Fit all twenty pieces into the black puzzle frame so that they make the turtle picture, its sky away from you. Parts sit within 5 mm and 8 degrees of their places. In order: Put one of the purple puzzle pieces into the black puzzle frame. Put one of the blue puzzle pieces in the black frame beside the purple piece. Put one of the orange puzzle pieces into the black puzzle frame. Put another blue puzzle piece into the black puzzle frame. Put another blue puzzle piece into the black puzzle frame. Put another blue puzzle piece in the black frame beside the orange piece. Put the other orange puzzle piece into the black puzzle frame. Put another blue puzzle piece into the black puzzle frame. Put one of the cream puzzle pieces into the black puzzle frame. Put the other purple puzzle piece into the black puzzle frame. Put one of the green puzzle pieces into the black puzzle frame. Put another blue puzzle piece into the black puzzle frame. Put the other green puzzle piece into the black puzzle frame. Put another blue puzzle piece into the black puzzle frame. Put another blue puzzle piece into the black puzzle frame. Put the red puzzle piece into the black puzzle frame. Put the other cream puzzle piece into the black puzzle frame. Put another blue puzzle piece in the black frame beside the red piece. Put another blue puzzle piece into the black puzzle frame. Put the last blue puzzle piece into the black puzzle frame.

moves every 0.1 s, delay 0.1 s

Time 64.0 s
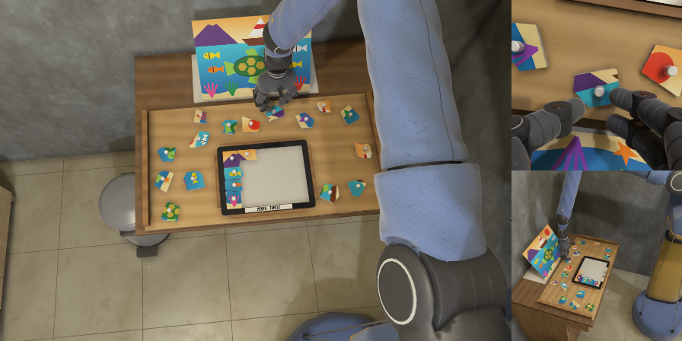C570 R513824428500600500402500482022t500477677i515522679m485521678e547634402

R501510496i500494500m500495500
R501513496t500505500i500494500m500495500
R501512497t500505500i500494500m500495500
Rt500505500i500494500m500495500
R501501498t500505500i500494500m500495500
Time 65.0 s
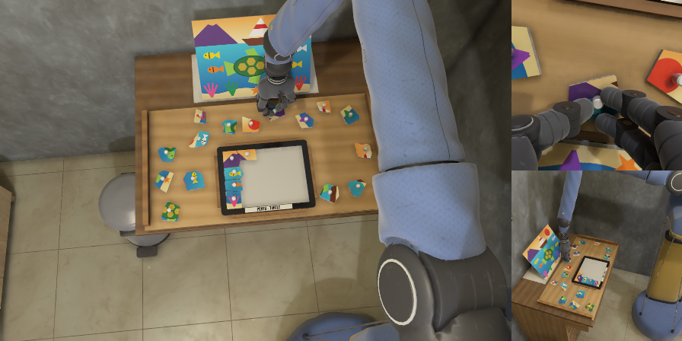C570 R513830427500600500402500482003t500485677i515513679m485508678e546639403

hold
Rt500504499i500493498
R501492499i500494498
R500486498500499500500
R499480495500494500500
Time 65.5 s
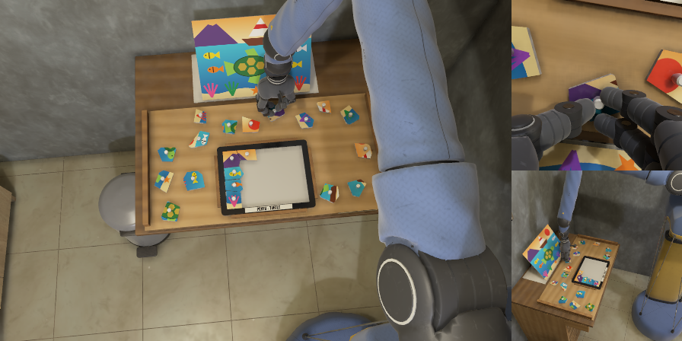C570 R513828427500600500402500482001t500487677i515513679m485508677e546636403

R498479490500487500500
R495483483500475500500
R492489476500465500500
R490495471500459500500
R489498469500456501500
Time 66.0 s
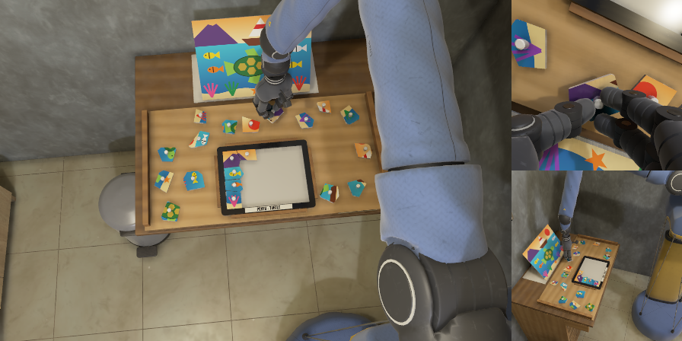C570 R510821419500600500417500445001t500487677i515513679m485508677e546630401

R489499469500455500500
R489499468500455500500
R489498468500455500500
R490498469500455500500
R489498469500455500500
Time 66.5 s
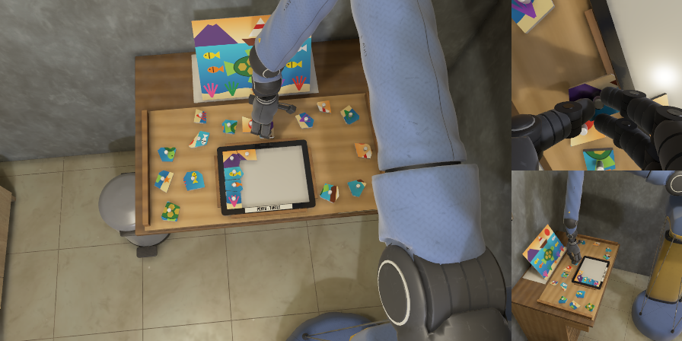C570 R504821403500600500483500401001t500487677i515513679m485508677e542630401

R490499469500455500500
R489499469500455501500
R489499468500455501500
R489498469500455500500
R490498470500457500500e498513502
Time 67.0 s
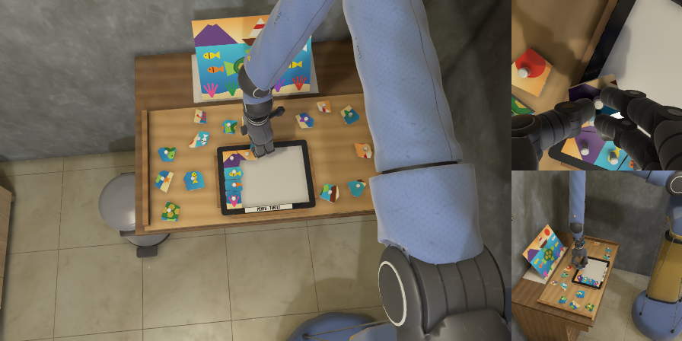C570 R498821387500600500560500420001t500487677i515513679m485508677e538633401

R492498473500461500500
R493499477500467500500
R495502484500477500500
R497507489500486500500
R499511495500493500500
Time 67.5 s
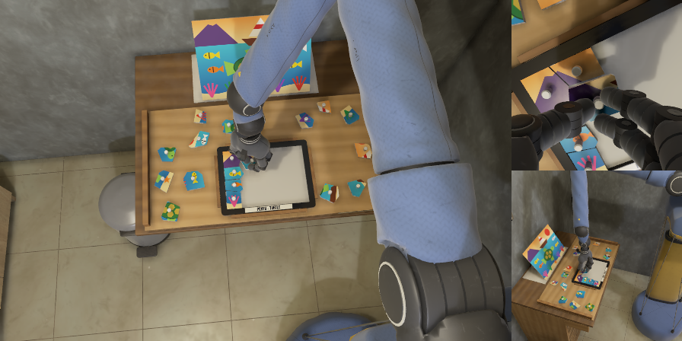C570 R494822376500600500594500466001t500487677i515513679m485508677e537638402

R500512498
R501507499
hold
hold
hold
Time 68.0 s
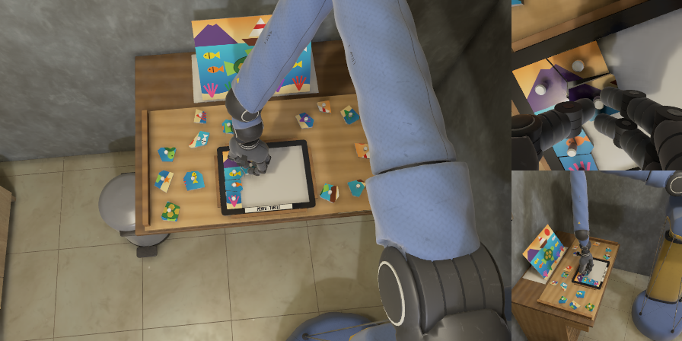C570 R493826376500600500595500469001t500487677i515513679m485508677e537642402

hold
R501500500500506501500
R502501500500510500500
R502502500500508500500
R501503500
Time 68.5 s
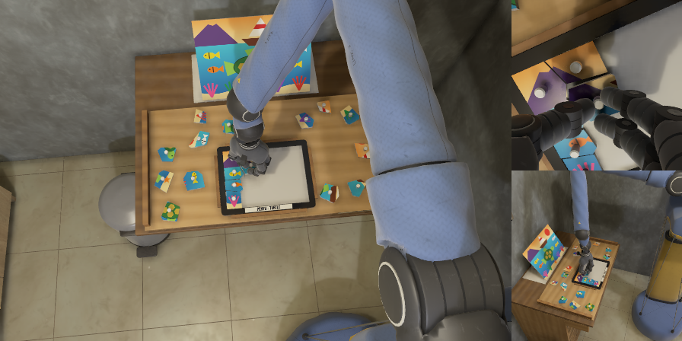C570 R494827376500600500592500461001t500487677i515513679m485508677e537642402

R501504500
R500503500
R498501500
R497500501
R498500501
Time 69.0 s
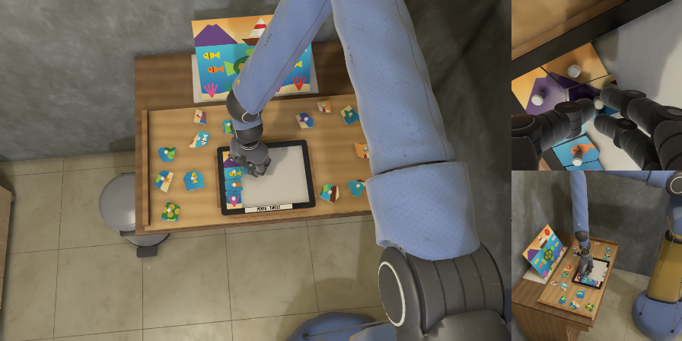C570 R493829376500600500592500460001t500487677i515513679m485508677e537645403

R500500500
hold
hold
R501499499500499500500t500502499i500497499
R501499499500498500500t500501500i500500501
R501499499500498500500t500498500i500502500m500502500
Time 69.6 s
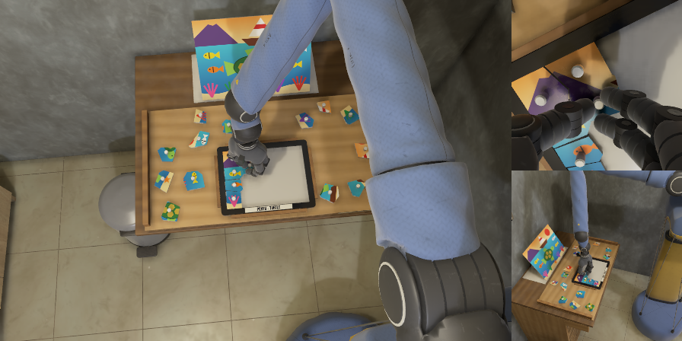C570 R492829376500600500592500461002t500487677i515513679m485508677e537645403

Rt500497500i500503500m500503500
R501499499t500496500i500504500m500505500
R501496499t500492500i500508500m500509501
R501490499i500510499m500510501
R502485500i500506499m500508501
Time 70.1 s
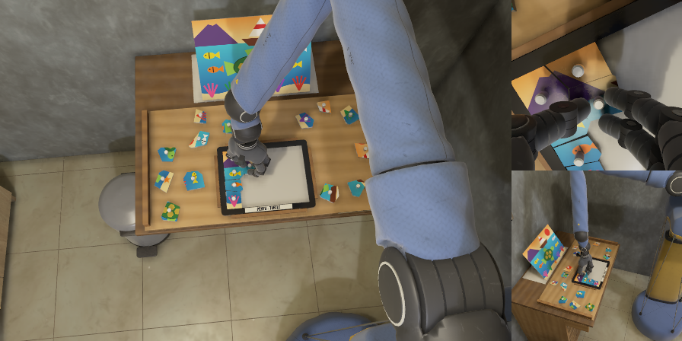C570 R492828376500600500593500462017t500479677i515520679m485517678e537644402

R507483505500503500500i500502499m500505500
R515483511500506500500
R527486523500511500500i500499500
R537490532500516500500
R543495539500519500500
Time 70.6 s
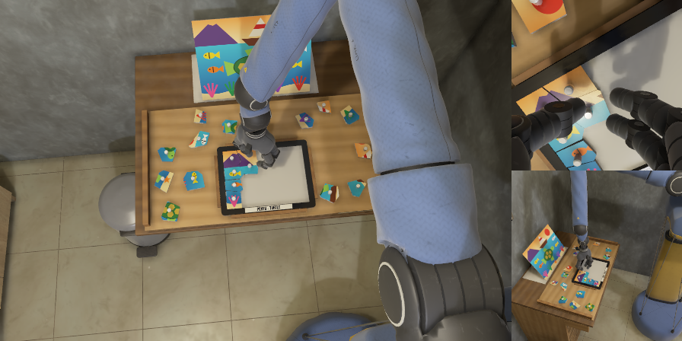C570 R502821385501600500586500449022t500477677i515522678m485521678e538631401

R546497542500521501500
R547499542500521501500
R547498542500521500500
R547499541500520500500
R546498541500520500500
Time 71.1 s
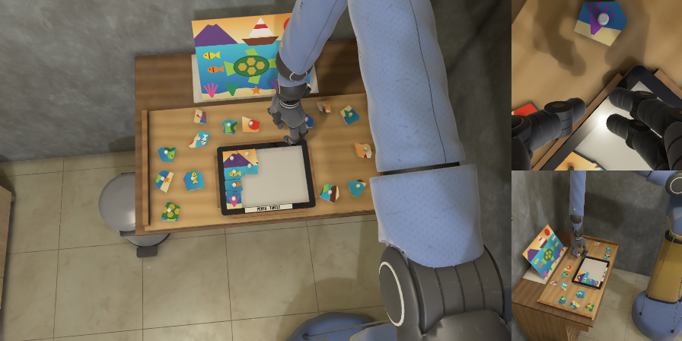C570 R526821407500600500561500421022t500477677i515522678m485521678e540624399

R546498541500520500500
R544498540500520500500
R541499536500518500500
R533500529501515500500
R524505520501510500500
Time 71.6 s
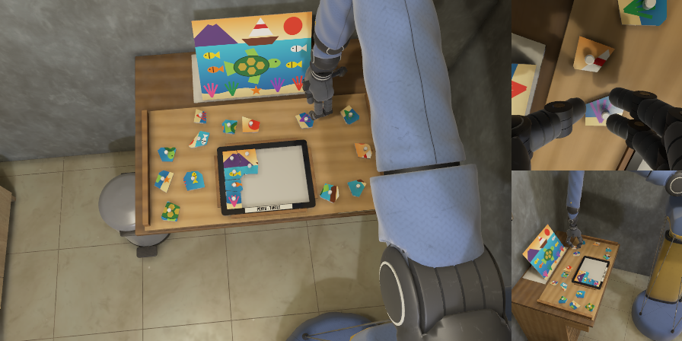C570 R547820427500600500532500405022t500477677i515522678m485521678e542625400

R515510512501506500500
R507508504500503500500
hold
hold
R500498499
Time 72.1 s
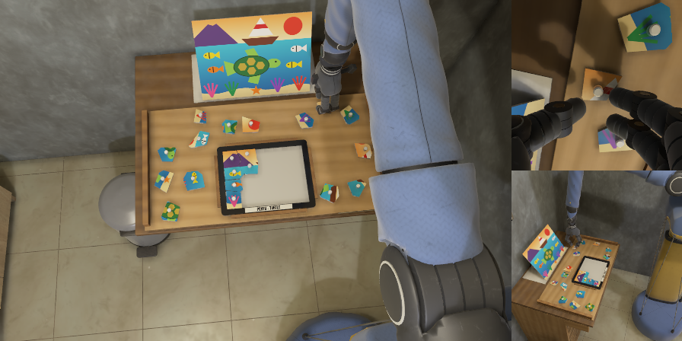C570 R551824430500600500526500403022t500477677i515522678m485521678e542629401

hold
hold
R500500499
R499500499
hold
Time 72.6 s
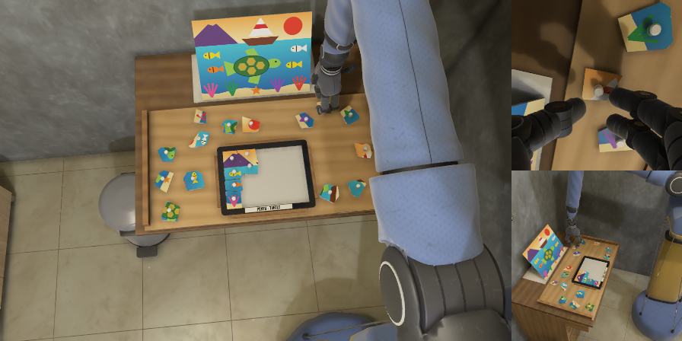C570 R551824430500600500526500403022t500477677i515522678m485521678e542629401

hold
R501498499
hold
R502501500t500506500i500495500m500495500
R504507500
R505512500t500506500i500495500m500495500
R503513500t500506500i500495500m500495500
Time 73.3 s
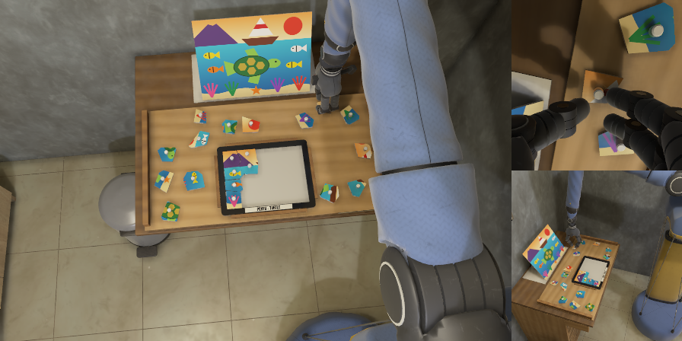C570 R552827431500600500526500404012t500483677i515518678m485517678e542633401

R501509500t500506500i500495500m500495500
R501504498t500506500i500495500m500495500
Rt500501500i500499500m500495500
R500499499m500495500
Rt500502499i500498499m500498500
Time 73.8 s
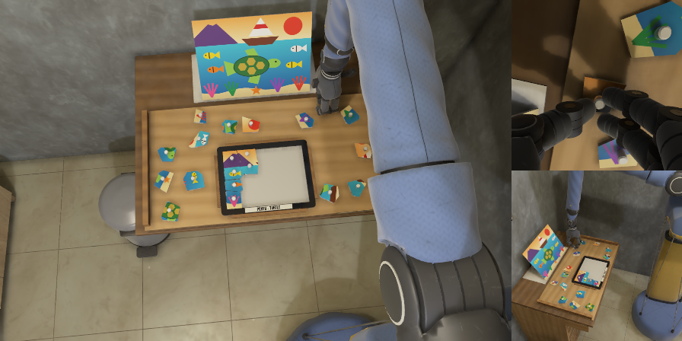C570 R552829431500600500526500404003t500487677i515515679m485510678e542635402

Rt500506498i500495499m500499499
Rt500507498m500499499
Rt500506498i500495498
hold
R501495499
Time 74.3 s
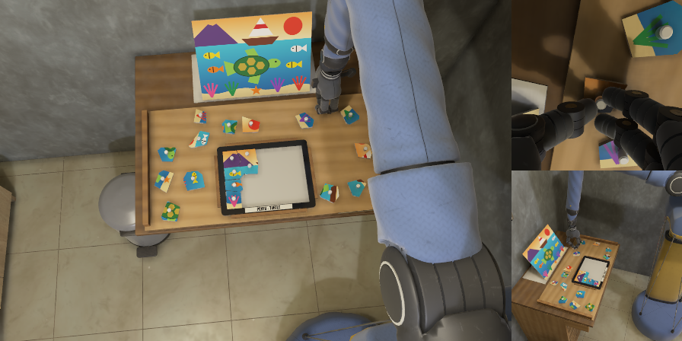C570 R552830431500600500526500403000t500489677i515515679m485509677e542635402

R501489499t500504498
R498483496500497500500
R491479490500492500500
R481480481501483500500e501485497
R470486470500473500500
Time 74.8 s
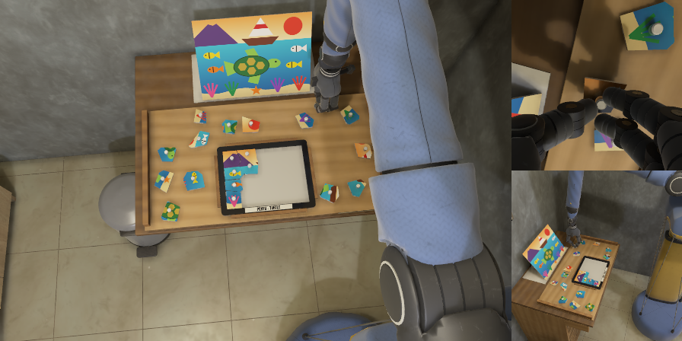C570 R548822427500600500538500407000t500490677i515515679m485508677e542627400

R461493462500466500500
R458497458500462500500
R456498457500461500500
R456498458500461500500
R456498457500460500500
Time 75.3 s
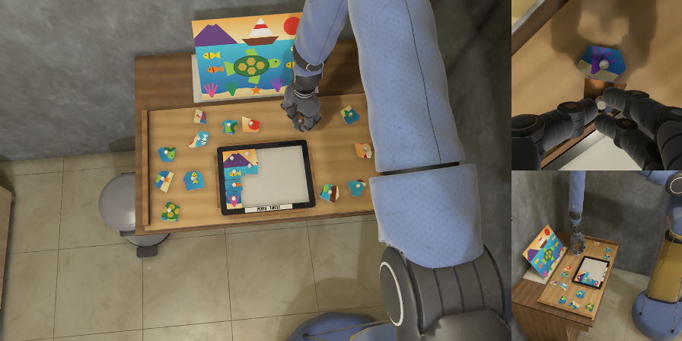C570 R526821407500600500587500451000t500490677i515515679m485508677e538624399

R457498457500461500500
R460499460500464500500
R465499465499469500500
R474501474499476500500
R483504482500484501500
